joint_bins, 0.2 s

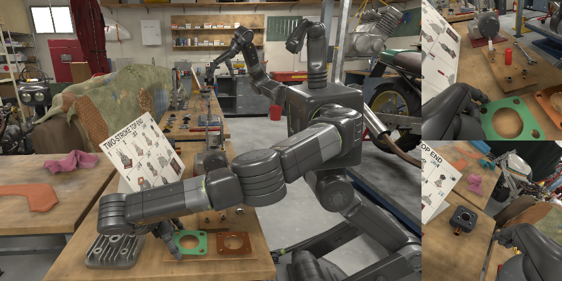R joints 108 73 -41 112 -88 115 -144, 366 -371 378, 0 0 -100, 100 0 0, 96, tips 15 -12 123, 21 106 124, 4 106 125, -13 107 122, -28 104 102. L joints 91 44 -102 45 138 -100 -78, 482 346 27, -51 -3 -86, -6 100 0, 60, tips 15 4 124, 15 -98 126, 6 -44 66, -10 -41 59, -21 -41 54. Torso joints 205. Base. Camera 370 893 499, 4 -94 -33, -100 -4 -2

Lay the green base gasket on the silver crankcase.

128 128 128 128 128 128 128 255 128 128 128 128 128 128 128 128 128 128 128 128 128 128 128 130 129 129 131 127 127 131 118 128 128 128 128 128 128 128 128 128 128 127 127 128 127 127 128 128 128 128
